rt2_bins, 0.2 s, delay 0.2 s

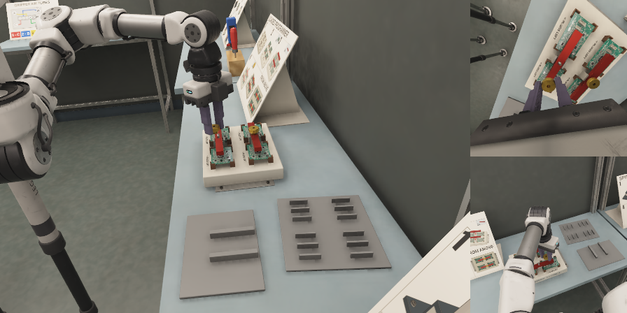R 591 195 121, 1 0 -100, 72 69 1, 26. Base. Camera 625 -538 474, 1 86 -52, 99 -6 -8

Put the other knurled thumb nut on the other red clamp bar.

0 129 133 122 128 128 128 219 128 128 128
